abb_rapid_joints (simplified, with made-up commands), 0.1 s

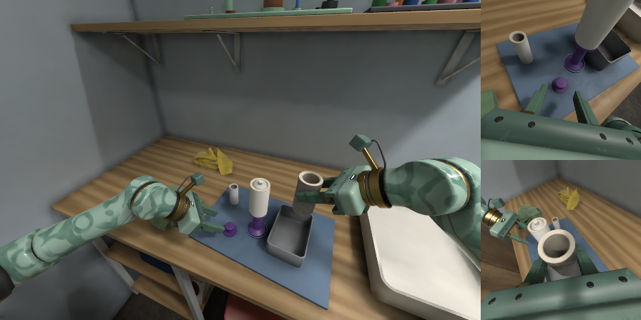R joints 58 34 -39 120 -138 85 -22, 505 -50 211, 39 71 -59, 88 -48 1, 50. L joints 32 54 -33 127 -139 75 -22, 459 176 76, 42 -52 -74, -78 -62 0, 50. Torso joints 305. Base. Camera 164 24 509, 80 22 -56, 26 -96 0
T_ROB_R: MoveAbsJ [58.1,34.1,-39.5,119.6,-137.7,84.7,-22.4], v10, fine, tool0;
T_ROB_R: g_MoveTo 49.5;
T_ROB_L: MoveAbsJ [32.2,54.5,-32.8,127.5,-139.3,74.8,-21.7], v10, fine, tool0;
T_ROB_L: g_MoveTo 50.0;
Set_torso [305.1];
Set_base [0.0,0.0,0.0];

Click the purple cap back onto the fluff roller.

T_ROB_R: g_MoveTo 39.7;
T_ROB_L: MoveAbsJ [32.4,53.7,-33.5,126.8,-140.0,74.7,-21.7], v40, fine, tool0;
T_ROB_L: g_MoveTo 44.5;
Set_base [0.1,0.2,0.0];
